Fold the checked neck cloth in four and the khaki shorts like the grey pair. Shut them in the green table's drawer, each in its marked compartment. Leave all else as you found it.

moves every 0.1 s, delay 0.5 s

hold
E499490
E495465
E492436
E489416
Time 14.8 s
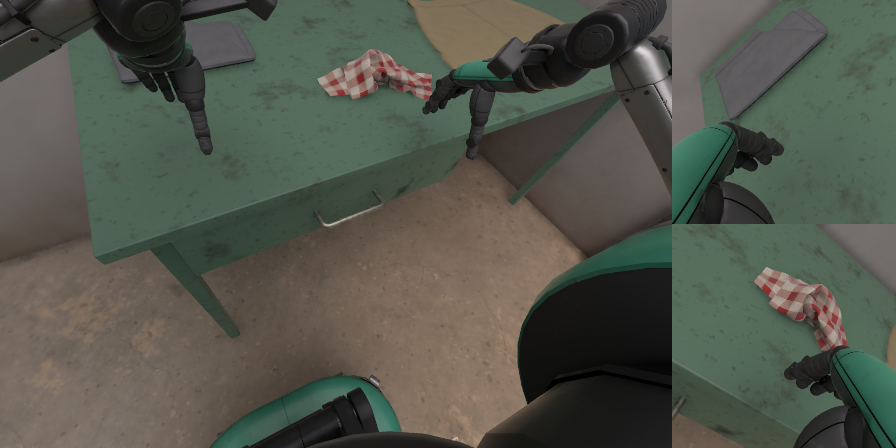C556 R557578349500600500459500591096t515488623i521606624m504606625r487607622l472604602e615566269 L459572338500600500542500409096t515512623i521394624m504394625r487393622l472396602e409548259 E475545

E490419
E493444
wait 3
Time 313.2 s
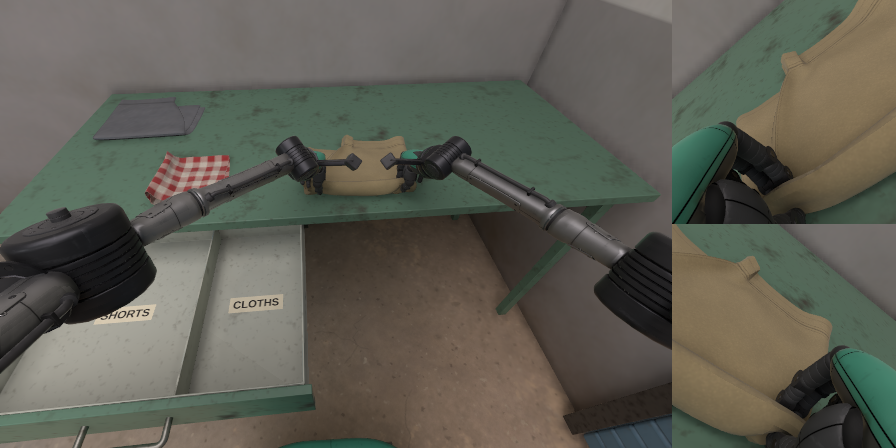C548 R544625394495599515494485599005t514538623i521558625m505558625r487553622l472553609e588569289 L490625393504599514496515401007t516464624i521442626m504443625r488448621l472446609e439564294 E497542

Li499519492
Rt505529487
hold
hold
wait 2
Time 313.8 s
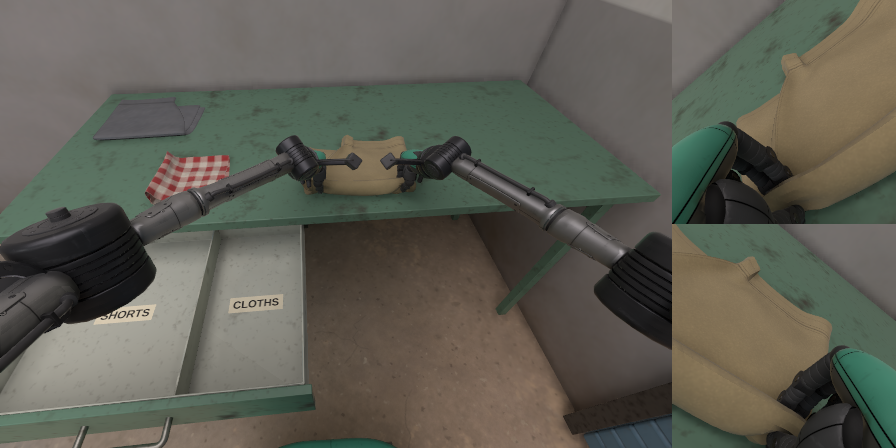C548 R544625394495599515494485599005t514538623i520559626m504558626r488552622l472553609e588569289 L490625393505599515496515401005t517462624i522441626m505443625r487449622l472447610e439564294 E497542

hold
hold
Rl500499500
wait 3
R500499500 L498501500
R500494501 L498496500t501472487e497494502
R501486502m500489495 L498489501e495491503
R501479502 L499481502
R500475501r500498500 L500476501l501501500
R499475501 L500474501
R500476501e504489504 L499476501
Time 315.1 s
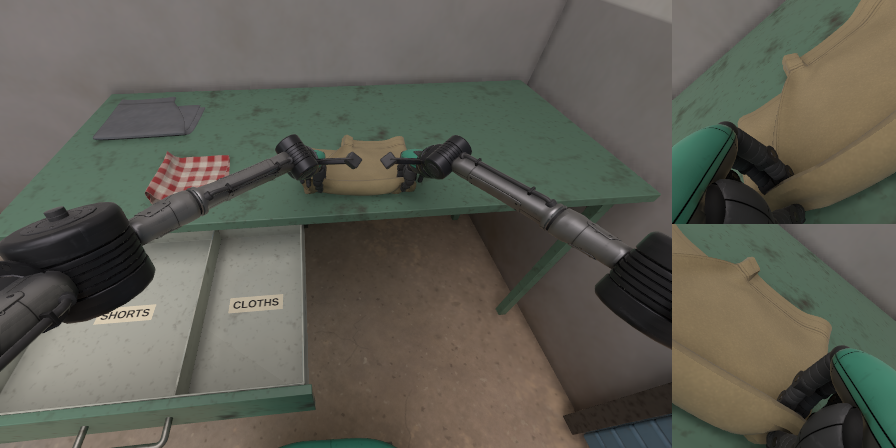C548 R544625394495599514494486599004t514539624i520559626m504558626r488552622l472552609e588569288 L490624393504599514496515401004t517462623i522441626m505443625r487449622l472447610e439563294 E497542

R500476502 L500477502
R500476502 L500476502
R500476502 L500477502
R500480501 L500481501
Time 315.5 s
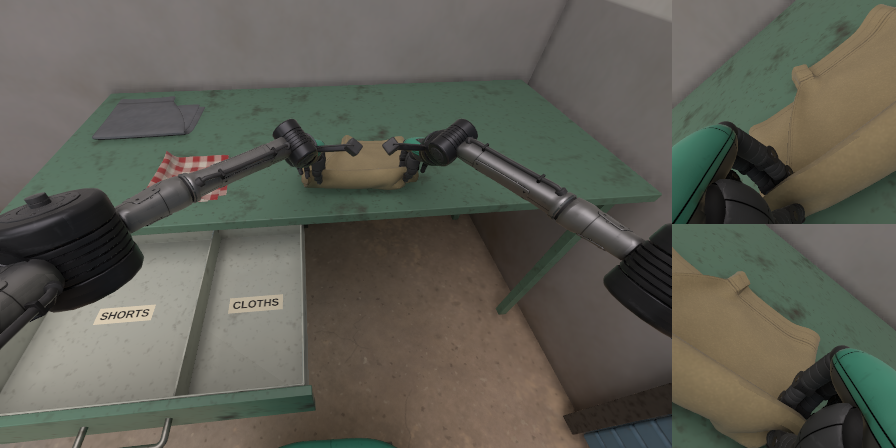C548 R544617394496599514494486599004t514539623i519559626m503558626r488552622l472552609e589567289 L490616393504599514496514401004t517461623i522442626m505443625r487449622l472448610e437560294 E497542

R500485500 L499485501
R500493500 L499492500
hold
hold
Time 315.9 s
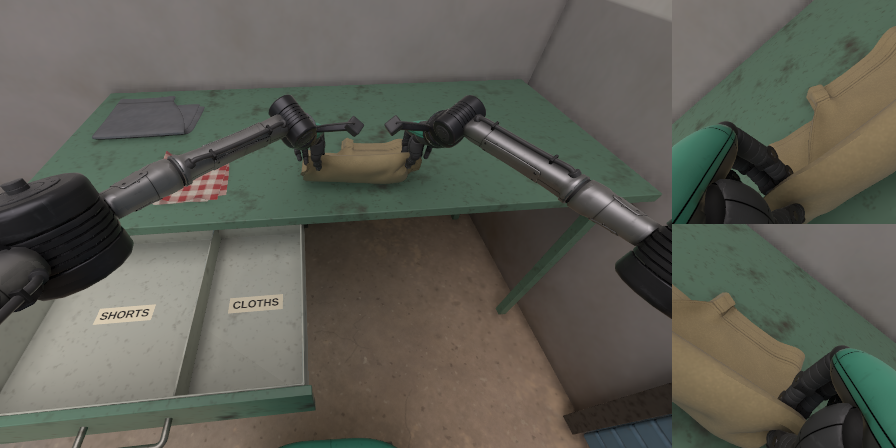C548 R544607395496599514494486599004t514539623i519559626m503558626r488551622l472552609e591563290 L490607394504599514496514401004t517461623i522442626m505443625r487449622l473448610e435556295 E497542

hold
hold
hold
hold
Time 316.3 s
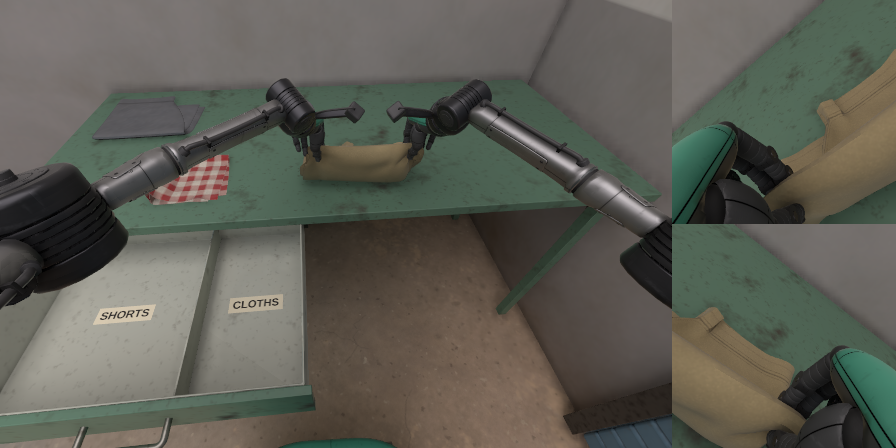C548 R544602395496599514494486599004t514539623i519558626m503558626r488551622l472552609e591561291 L490602395504599514496514401004t517461623i522442626m505443625r487449622l473448610e434554296 E497542

L500499499
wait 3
R500495500 L500495500
R500489501499500500500 L500490501
R500482502 L500484502499500500500
R500478503499500500500 L500479502
R500473502 L500473502499500500500
R500469502499500500500 L500469502499500500500e501482504
R500467501498500500500 L500466501498500500500
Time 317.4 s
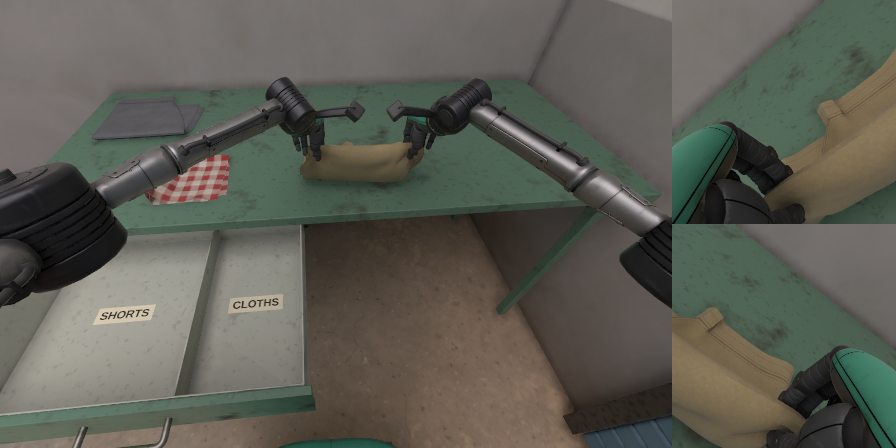C548 R544602395496599514494486599004t514539623i519558626m503558626r488551622l472552609e591561291 L490601394504599514496514401004t517461623i522442626m505443625r487449622l473448610e434554296 E497542

R500465500 L499465500
R500463499498500500500e499481505 L500464499498500500500
R500462497 L500463498498501501500
R500461495498500500500 L500461495498501501500
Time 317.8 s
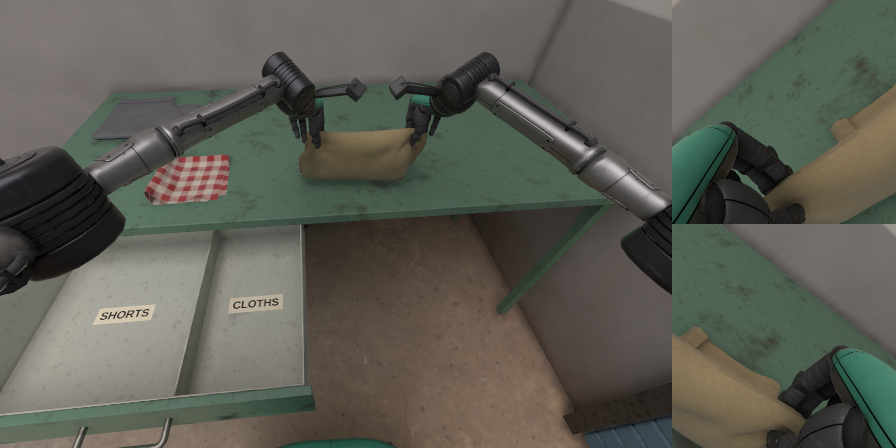C548 R544592397496599512494487599004t514539623i519558626m503558626r488551622l472552609e590557292 L490592396504599512497512401004t517461623i522442626m505443625r487449622l473448610e435550297 E497542

R500464492498500500500 L500463492498500500500
R500473491498500500500 L499473490
R499484489498500500500 L498485489498499500500
R497493486498499500500 L496493486
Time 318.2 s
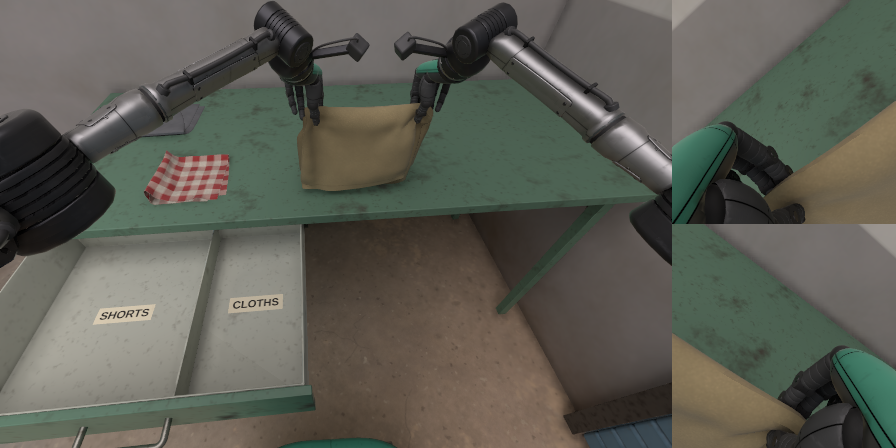C548 R544578397496599510494490599004t514539623i519558626m503558626r488551622l472552609e589551295 L490578396504599510497510401004t517461623i522442626m505443625r487449622l473448610e436543298 E497542

R495495484 L494495483
R492497480 L490498478499499500500
R488498476499499500500 L487498475
R485499473 L483498472498499500500e470501491
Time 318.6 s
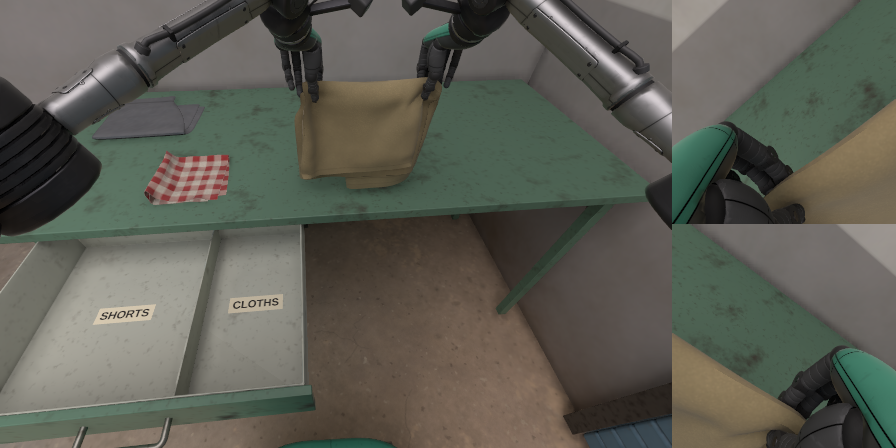C548 R544565394496600507494493600004t514539623i519558626m503558626r488551622l472552609e589545296 L490565392504600508496508400004t517461623i522442626m505443626r488449622l473448610e436537298 E497542

R482498471499499500500 L481498469
R480498469499499500500 L478499466
R480499467498499500500e506500496 L477500465498499500500
R481499469 L478499467
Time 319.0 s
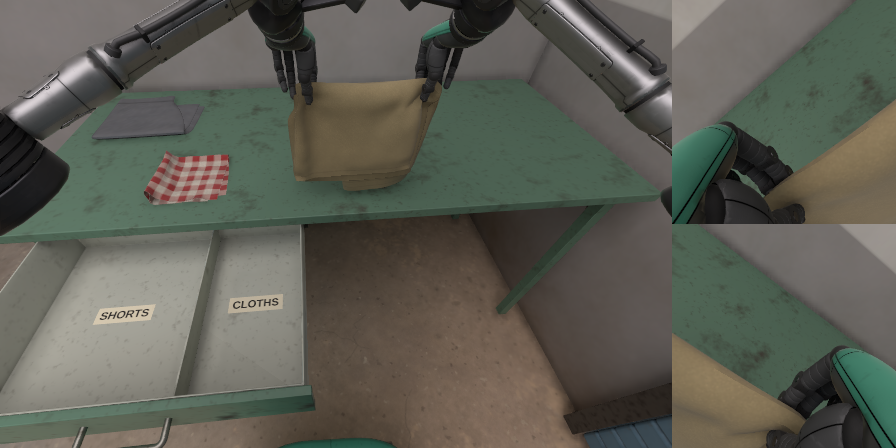C548 R541564386496600506493494600004t514539624i519558626m503558626r488551622l472552609e592546294 L487564385504600506498506400004t517461623i522442626m505443625r488449622l473448610e429537297 E497542

R483499473 L481499471
R487499479499500500500 L485500477
R491499485 L489500484
R496499492 L494500491
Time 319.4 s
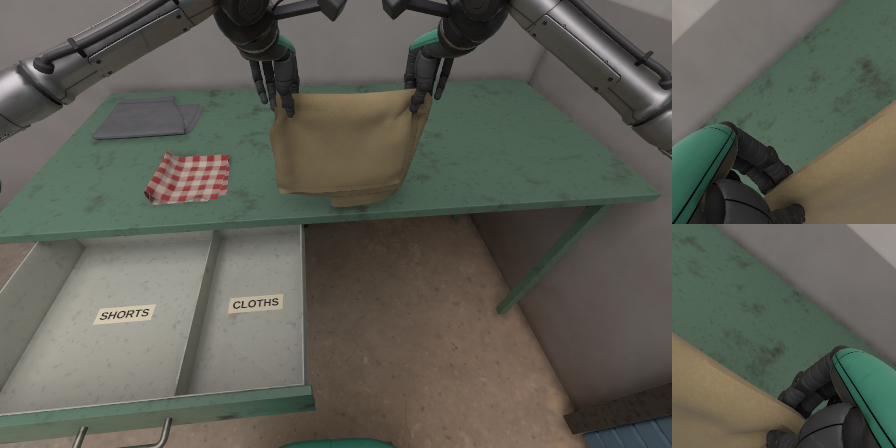C548 R534563374496600505491495599004t514539624i519558626m503558626r488551622l472552609e595547292 L479563372504600506498506400004t517461623i522442626m505443625r488449622l473448610e415539292 E497542

L497500497
hold
L499500501499499501500
hold
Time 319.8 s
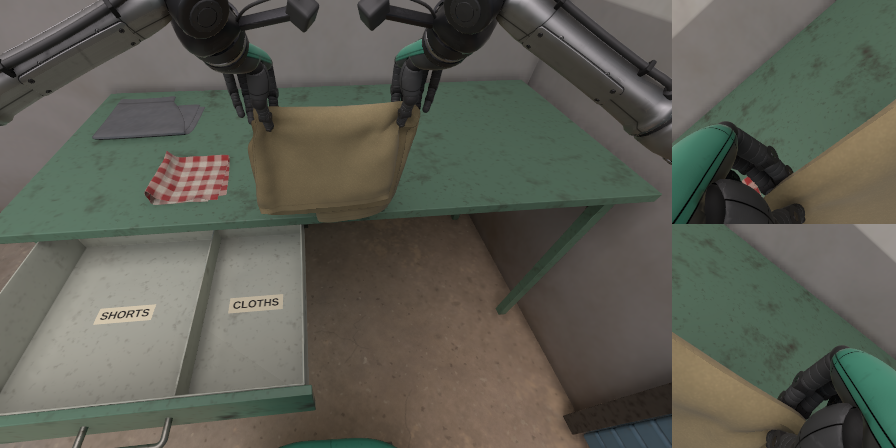C548 R527563364496600504491496599004t514539624i519558626m503558626r488551622l472552609e596548291 L473563362504600505499505400004t517461623i522442626m505443625r488449622l473448610e405540286 E497542

hold
hold
hold
B500503500
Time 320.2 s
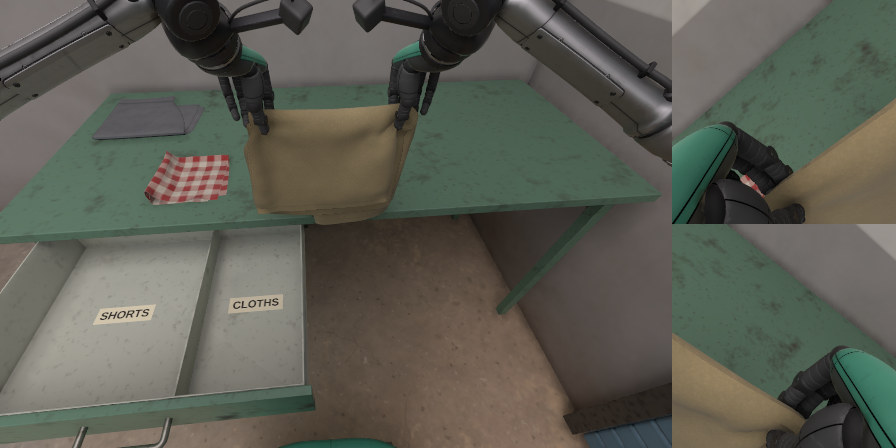C548 R526563363496600503490496599004t514539624i520558626m503558626r488551622l472552609e596548291 L471563360504600504499504400004t517461623i522442626m505443626r487449622l473448610e403541285 E497542

B499510500
B499518501
R498499500500500499500 B499525501
B498531502
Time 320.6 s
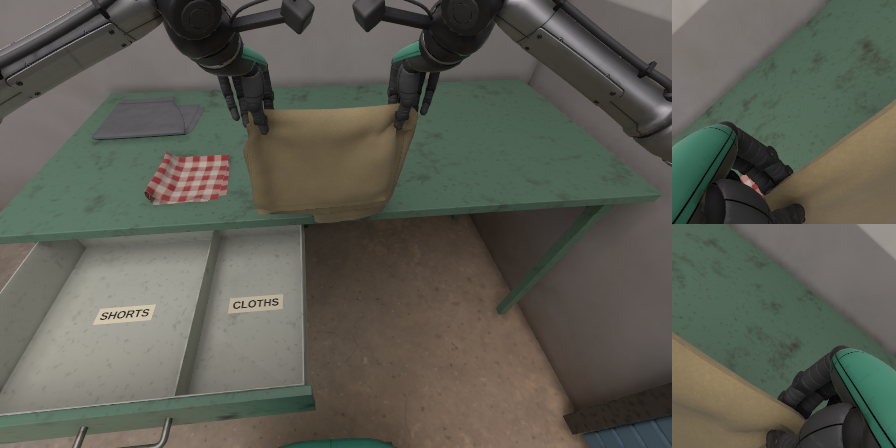C548 R526563363496600503490496599004t514539624i520558626m503558626r488551622l472552609e596548291 L471563360503600504500504400004t517461623i523442626m505443626r487449622l473448610e403541285 E497542

R499499501 B497538502
B497544502
B498549502
B497554503
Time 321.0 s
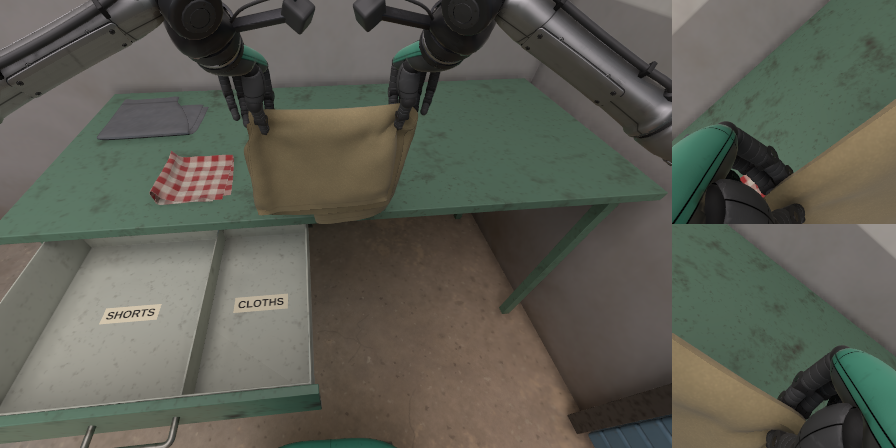C548 R526564363495600503490496599004t514539624i520558626m503558626r488551622l472552609e597548291 L471563360503600504500504400004t517461623i523442626m505443626r487449622l473448610e404541285 E497542

B496558503
B496561503
B496563503
B496565503
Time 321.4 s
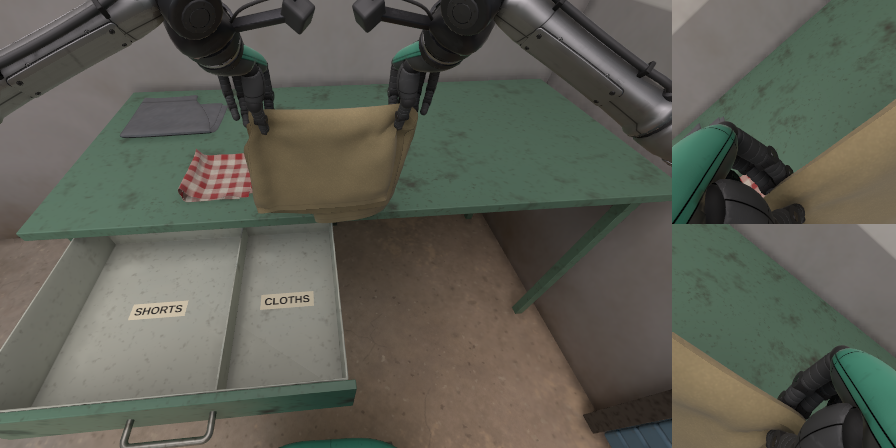C548 R526564363496600503490496599004t514539624i520558626m503558626r488551622l472552609e596548291 L471563360503600504500504400004t517461623i523442626m505443626r487449622l473448610e403540285 E497542

B496566503
B496566503
B496565504
Lt502472487 B496563503
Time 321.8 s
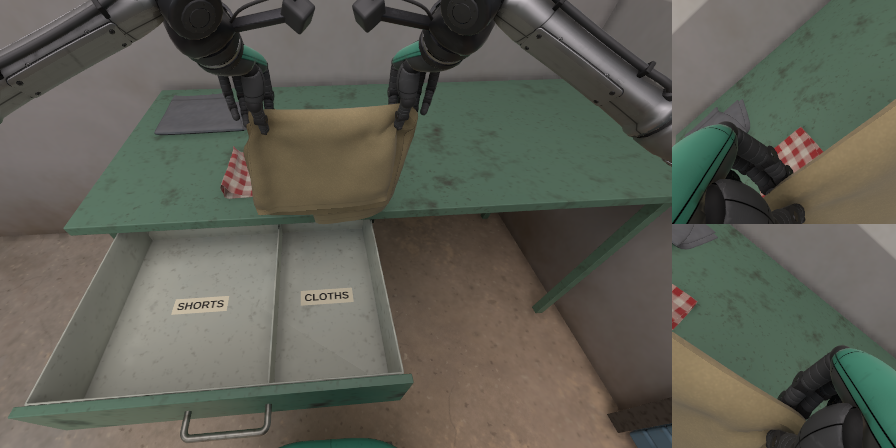C548 R526564363496600503490496599004t514539624i520558626m503558626r488551622l472552609e600548292 L471563360503600504500504400004t517461623i523442626m505443626r487449622l473448610e407540286 E497542

B497560503
Lr500501500 B497556503
B497552503
B497547502
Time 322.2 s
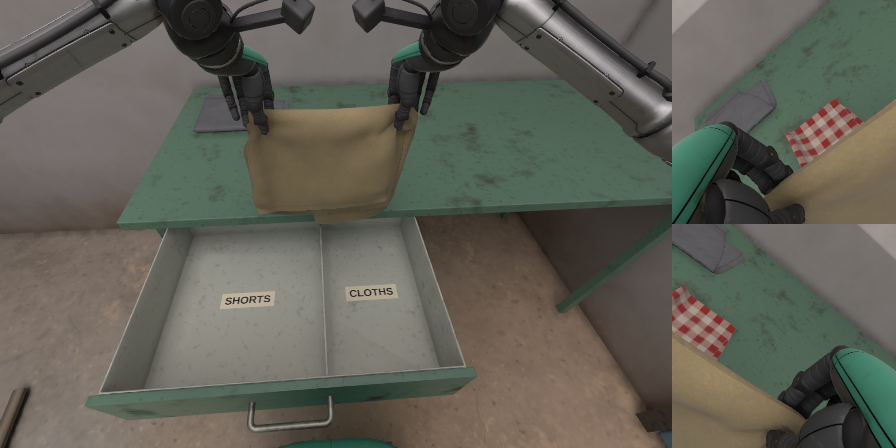C548 R526564363496600503490497599004t514539624i520558626m503558626r488551622l472552609e600548292 L471563360503600504500504400004t517461623i523442626m505443626r487449622l473448610e407540286 E497542

B497542502
B498535502
B498529501
B499522501
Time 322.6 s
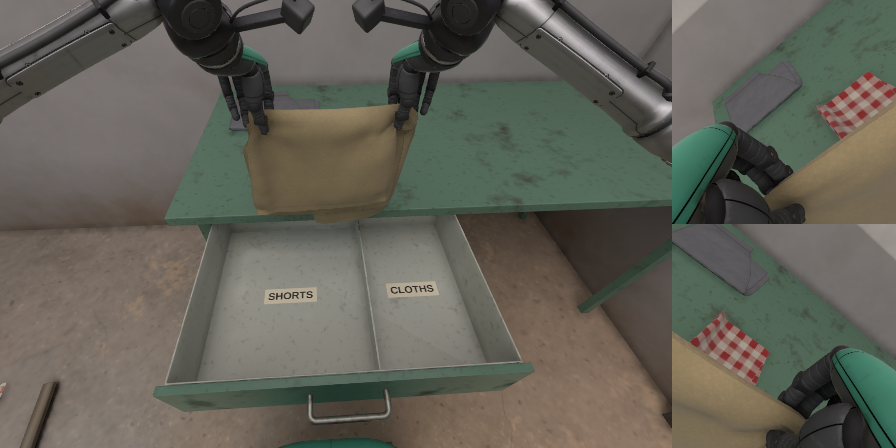C548 R526564363496600503490496599004t515539624i520558626m503558626r488551622l472552609e599548292 L471563360503600504500504400004t517461624i523442626m505443626r487449622l473448610e406540286 E497542

B499515501
B500507501
hold
hold
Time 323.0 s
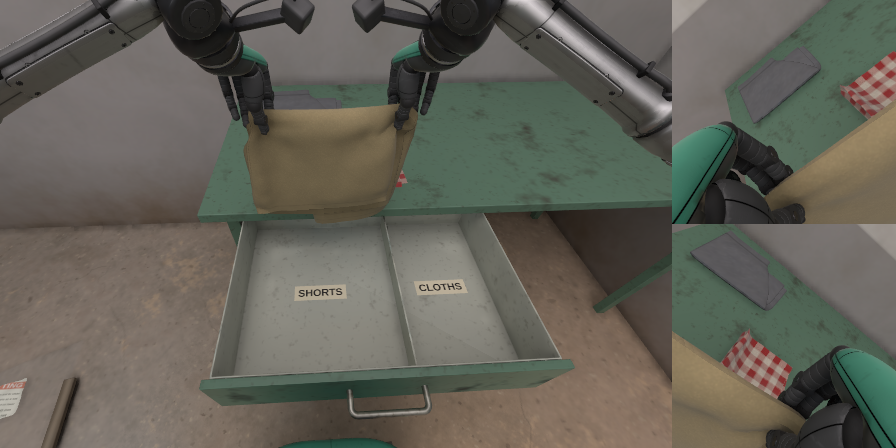C548 R527563363496600503490496599004t515539624i520558626m503558626r488551622l472552609e598548292 L472563360503600504500504400004t517461624i523442626m505443626r487449622l473448610e405541286 E497542

hold
L499500500
hold
hold
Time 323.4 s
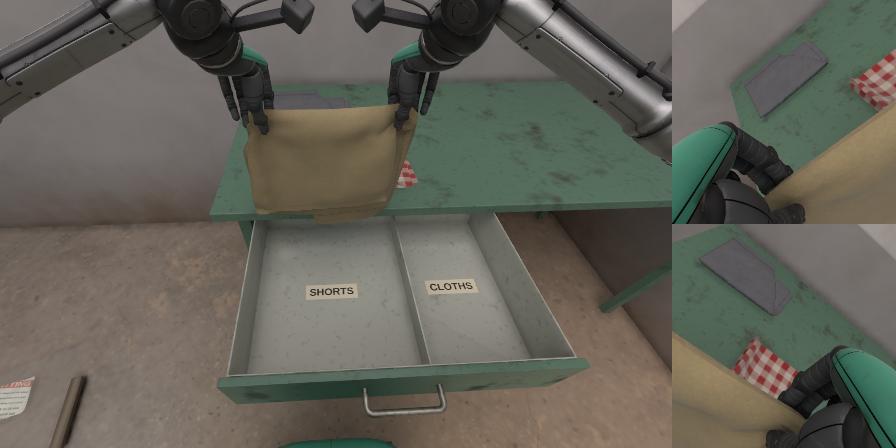C548 R527563363496600503490496599004t515539624i520558626m503558626r488551622l472552609e597548291 L472563360503600504500504400004t517461624i523442626m505443626r487449622l473448610e404541285 E497542

hold
hold
R500499500 L500499500
E501504
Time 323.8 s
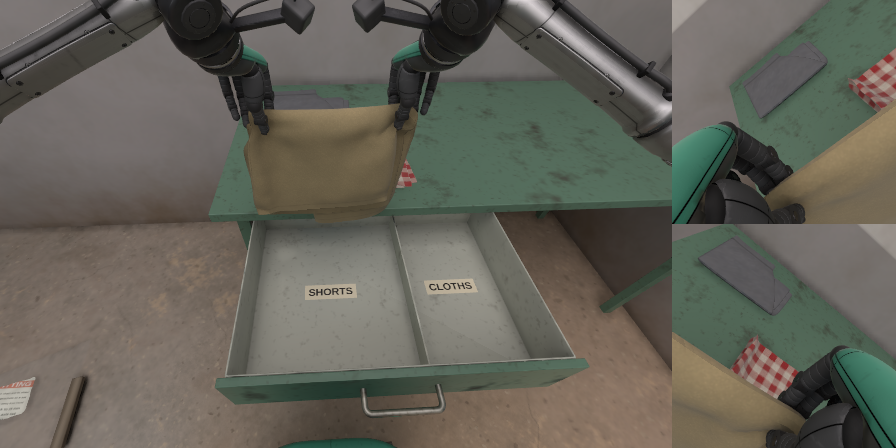C548 R526564363496600503490496599004t515539624i520558626m503558626r488551622l472552609e596548291 L471563360503600504500504400004t517461624i523442626m505443626r487449622l473448610e403541285 E497542

E505519
R501499500 L500500500 E511537
E513544
E510533
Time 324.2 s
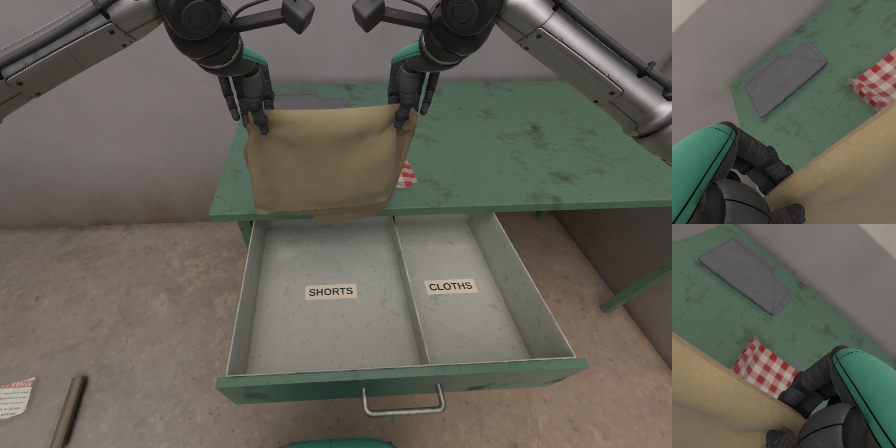C548 R526564363496600503490496599004t515539624i520558626m503558626r488551622l472552609e596548291 L471563360503600504500504400004t517461624i523442626m505443626r487449622l473448610e403541285 E497542

hold
hold
hold
hold
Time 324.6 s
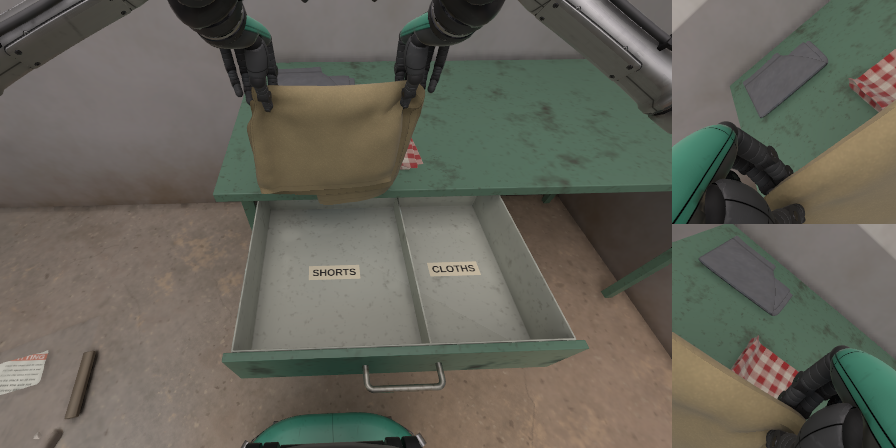C553 R529562363496600503493496600004t515539624i520558626m503558626r488551622l472552609e598546290 L475562362503600504497504400004t517461624i523442626m505443626r487449622l473448610e405539289 E498547

hold
hold
hold
hold
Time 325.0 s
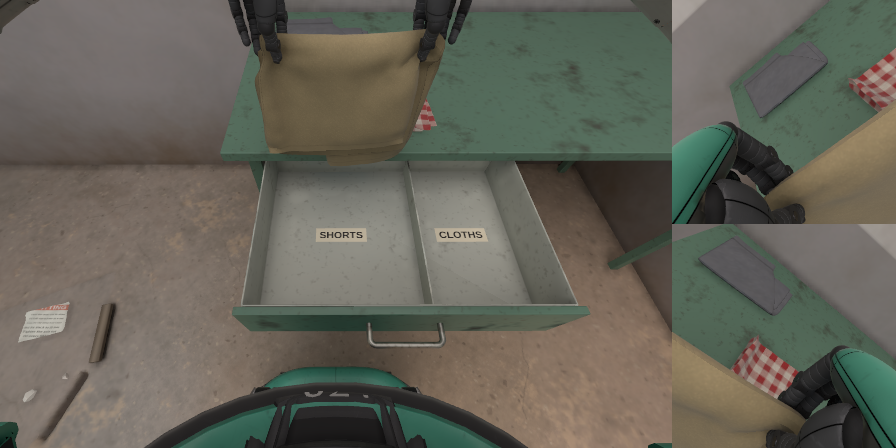C558 R533561363496600503495497600004t515539624i520558626m503558626r488551622l472552609e599545289 L478560363503600503495504400004t517461624i523442626m505443626r487449622l473448610e406537292 E500552

hold
hold
hold
R501502499 L500502499
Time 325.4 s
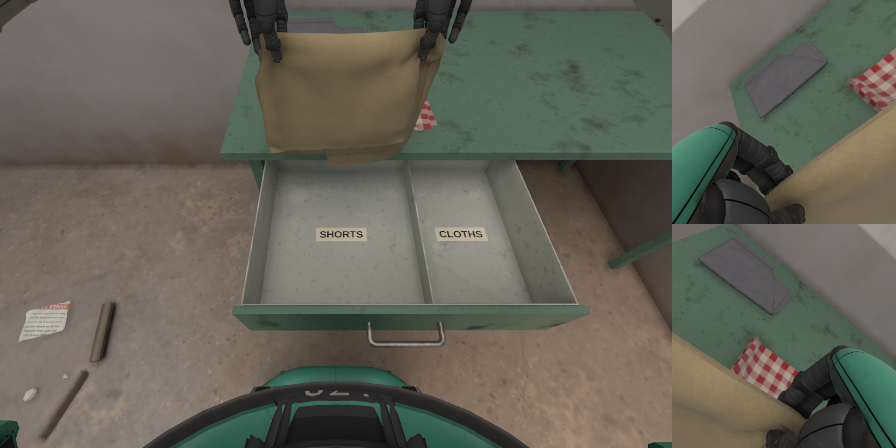C558 R533561363496600503495497600004t515539624i520558626m503558626r488551622l472552609e599545289 L478560363503600503495504400004t517461624i523442626m505443626r487449622l473448610e406537292 E500552

R501505498 L500505498
R501509498 L499509498
R501511498 L499512498
R501515498 L499515498
R501517498 L499518498
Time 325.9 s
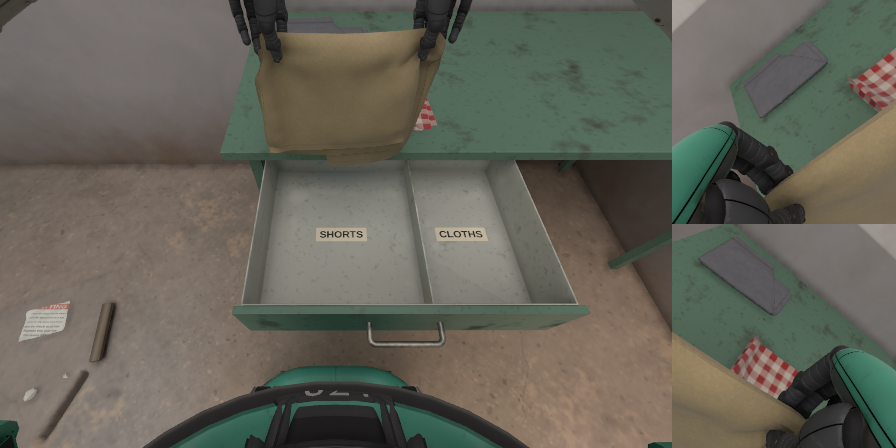C558 R533561363496600503495496600004t515539624i520558626m503558626r488551622l472552609e599545289 L478560363503600503495504400004t517461624i523442626m505443626r487449622l473448610e406537292 E500552

R502521498 L499521499
R502523499 L499523499
R502526499 L499526499
R501526500 L498528500500500500500
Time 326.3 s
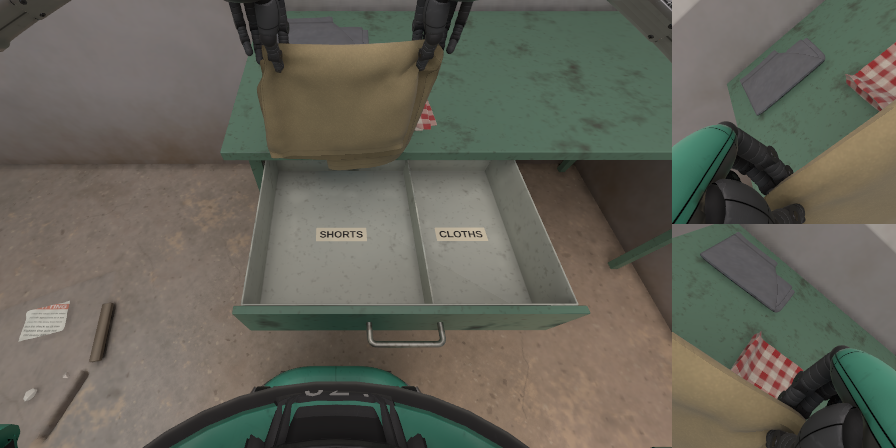C558 R533565363496600503495497600004t515539624i520558626m503558626r488551622l472552609e600546288 L478564363503600503495504400004t517461624i523442626m505443626r487449622l473448610e406539292 E500552

R501527502 L498529503
R501528506 L498528506e500508498
R502528509500500500500 L499528509
R502528511 L499528511
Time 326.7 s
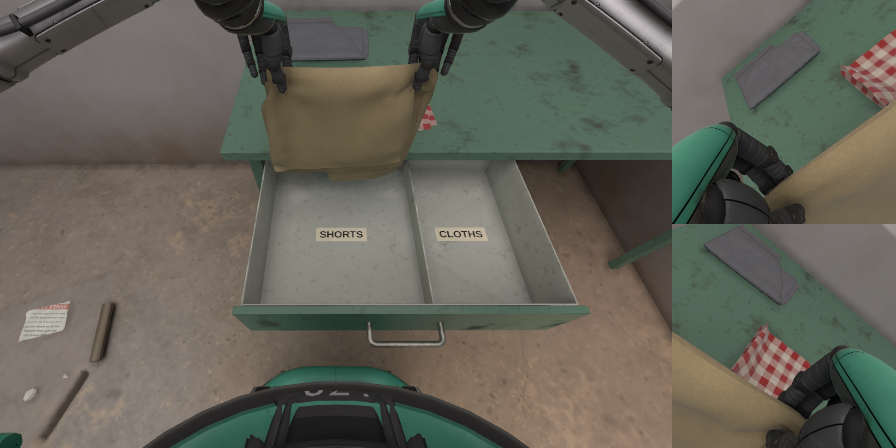C558 R533573362496600503495497600004t515539624i520558626m503558626r488551622l472552609e601550285 L478573362503600503495504400004t517461624i523442626m505443626r487449622l473448610e405543291 E500552

R501527511e497507500 L499528511
R501528509e497507499 L499527509
R501528504502500500500e499508496 L499528503501500499500
R501528498503500500500 L499527498503500499500
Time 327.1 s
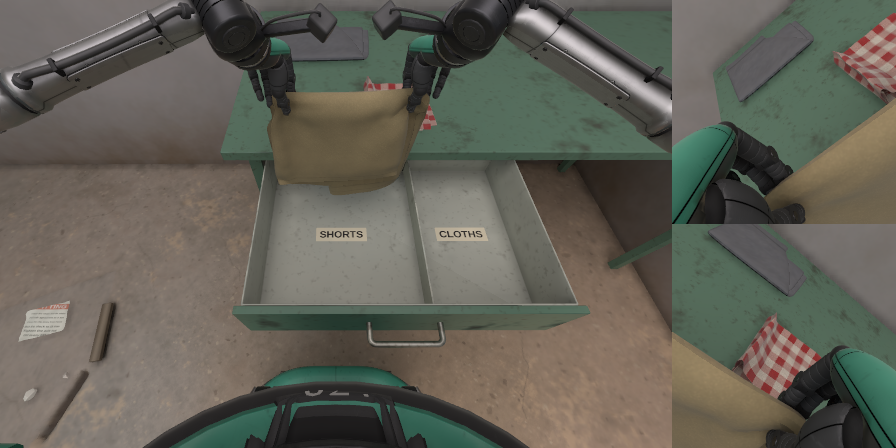C558 R533585363496600503495497600004t515539624i520558626m503558626r488551622l472552609e602554284 L478585364503600503494503400004t517461624i523442626m505443626r487449622l473448610e404547289 E500552

R501527492503500500500 L498527492503499500500
R501525488504501500500 L499525488504499500500
R501523483504501500500 L499523483504500500500
R501521479504500501500 L499521479504500500500
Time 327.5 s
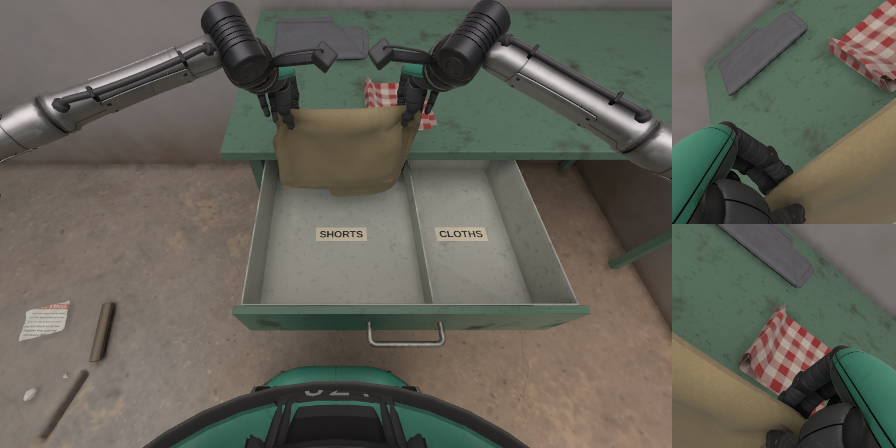C558 R533595367496600503495497600004t515539624i520558626m503558626r488551622l472552609e600557283 L478595367503600503494503400004t517461624i523442626m505443626r487449622l473448610e406551290 E500552

R501519476503500501500 L498519476503500500500
R501519475503500500500 L498518475503499500500e490507489
R501518476503500500500 L499518476503499500500
R501518476503500500500 L499518477503500500500
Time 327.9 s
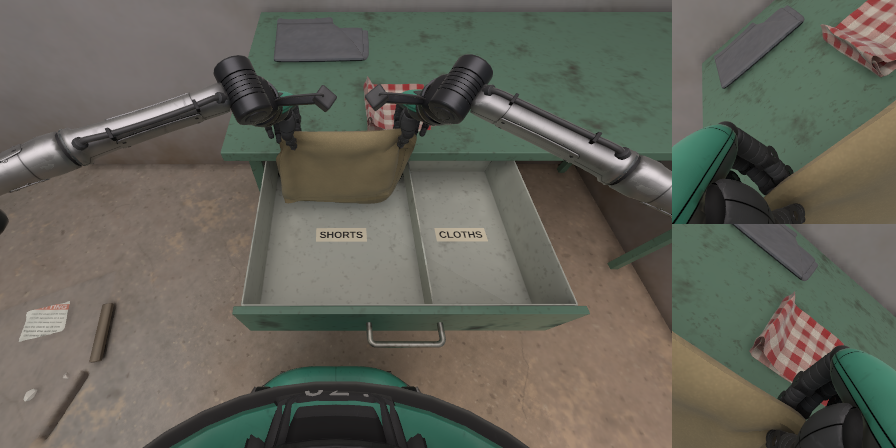C558 R533607364496600508495492600004t515539624i520558626m503558626r488551622l472552609e601562280 L478607364504600508494508400004t517461624i523442626m505443626r487449622l473448610e405556287 E500552

R501518476503501500500e508503486 L499518476503500500500
R501518476503501500500 L498518476
R501518477 L498518476502499500500
R501520477 L498520477
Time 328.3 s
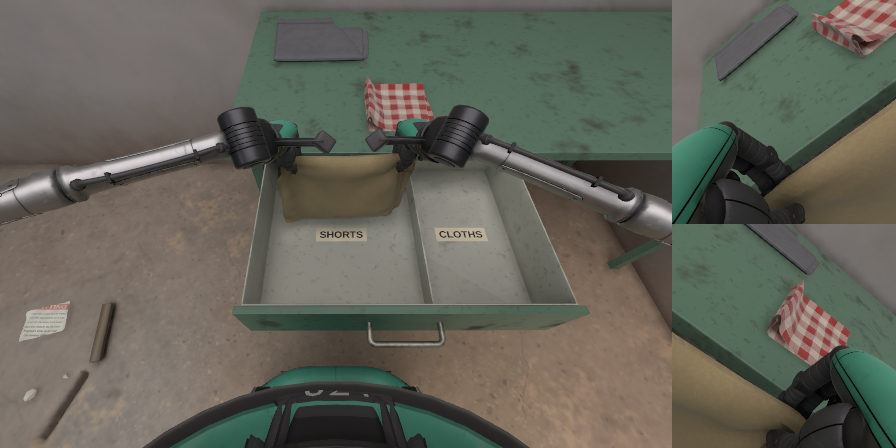C558 R533615355496599513495487599004t515539624i520558626m503558626r488551622l472552609e605565274 L478615355504599512495513401004t517461624i523442626m505443626r487449622l473448610e401560282 E500552

R501521478i500481492 L499520478
R501521478 L499520479
R501521479 L499520479
R501521479 L498521479e498506492
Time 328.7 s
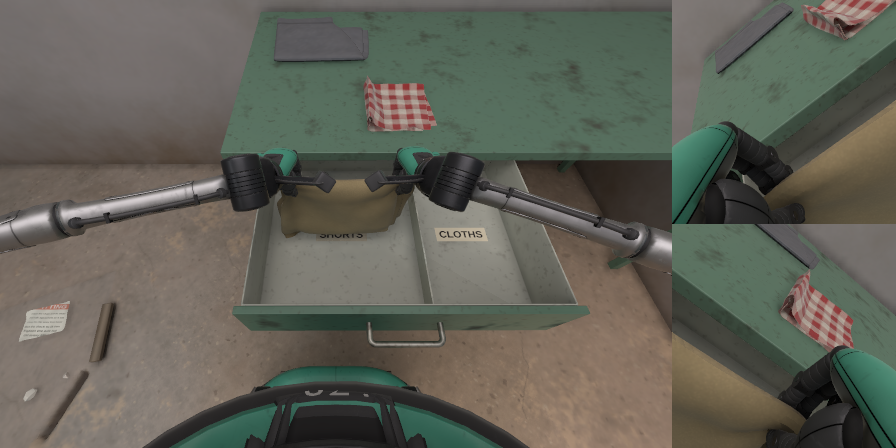C558 R533622346495598517496483598004t515539623i520559626m503558626r488551622l472552609e609568268 L478622346505599516495516401004t517461624i523442626m505443626r487449622l473448610e398564277 E500552

R501521479 L498521479e498506493
R501521479 L498521480499500500500
R502521481499500500500 L499521481498500500500
R501519483498500500500 L499519483498500501500
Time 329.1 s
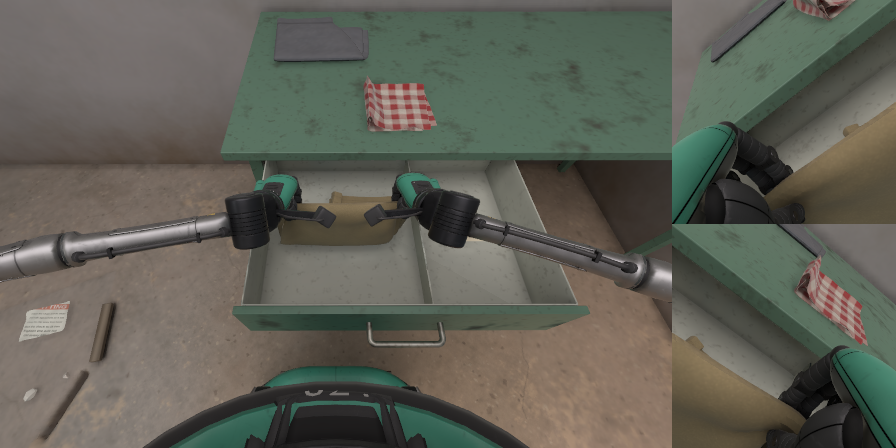C558 R533630337495598517496483598004t514539623i519558626m503558626r488551622l472552609e610570263 L478630337505598517495517402004t517461624i523442626m505443626r487449622l473448610e397568273 E500552

R501517485497500499500 L498517485498500501500
R501515486 L498515487498500500500
R501513489498500500500 L498513489498500500500
R501511490e500500499 L498511491
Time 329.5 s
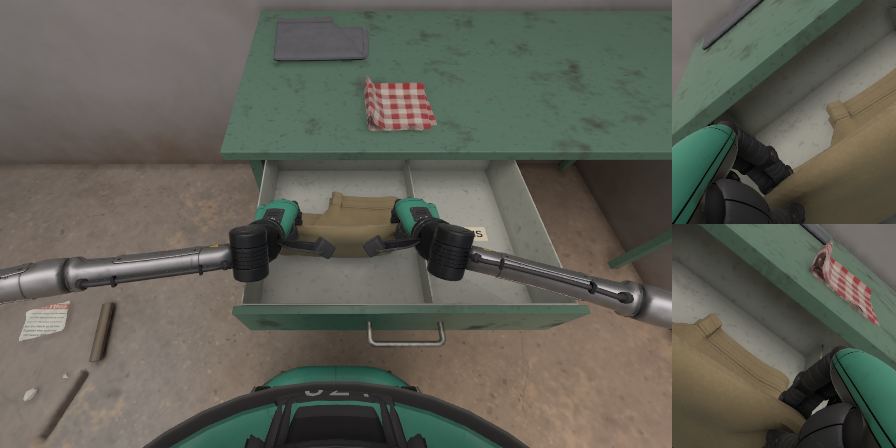C558 R533638328495598517496483598004t514539623i519558626m503558626r488551622l472552609e611573258 L478638328505599516495516401004t517461624i523442626m505443626r487449622l473448610e396570270 E500552

R502509493499500500500 L499508493499500501500
R502506495499500499500 L499506495
R501504497
L498502499
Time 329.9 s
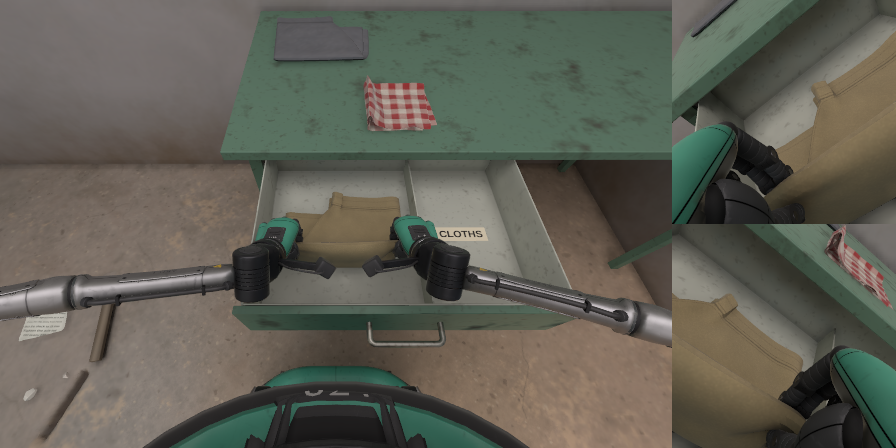C558 R533645322496599514496486599004t514539623i519558626m503558626r488551622l472552609e611575255 L478645322505599514495514401004t517461624i523442626m505443626r487449622l473448610e397573267 E500552

hold
hold
R502504494501500500500 L498503496
R502507489502500500500 L498506491501499500500
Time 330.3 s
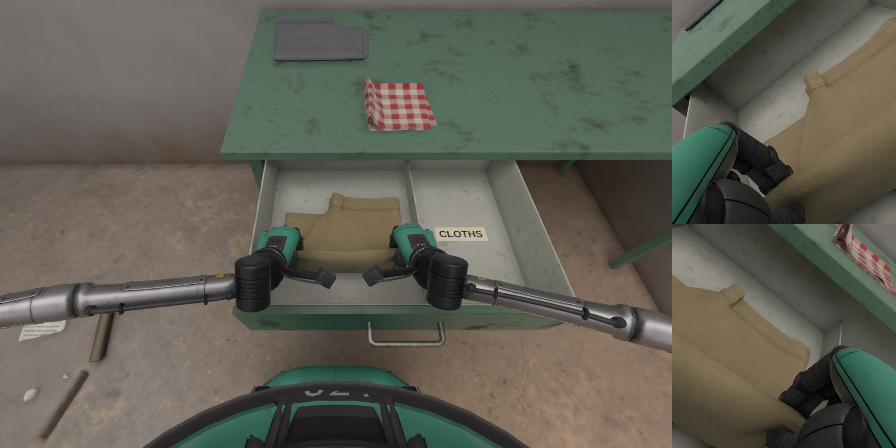C558 R533648320496599512495487599004t514539623i519558626m503558626r488551622l472552609e611575255 L478648320504599512494513401004t517461624i523442626m505443626r487449622l473448610e397574266 E500552

R502508487502500500500 L498508487502499500500
R501507488502500500500 L498507487503500500500
R501505492 L498505492
Le500499501
hold
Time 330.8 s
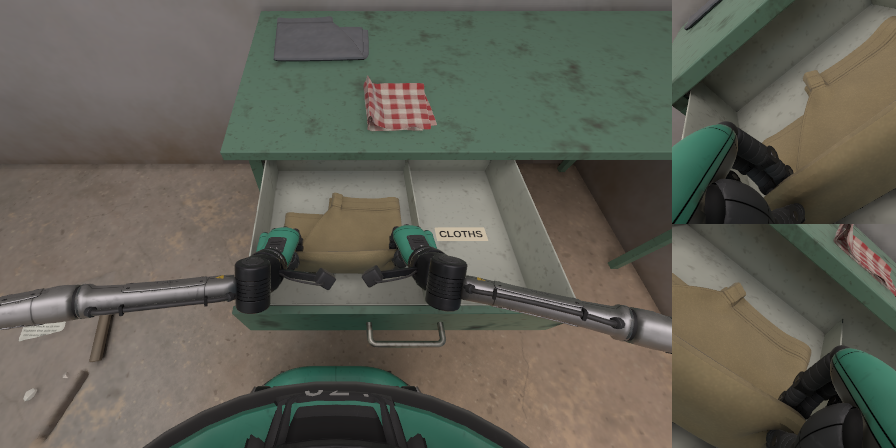C558 R533648319496599513495487599004t514539623i519558626m503558626r488551622l472552609e611575254 L478649319504599512494513401004t517461624i523442626m505443626r487449622l473448610e397575266 E500552

hold
hold
R501499500498501500500i501482493 L499499500498499501500
R501497501497500500500t503520491i501488495m502494497r500503500l500504501 L499497501496500501500t500480491i498513495m500506497r500496500l499496500
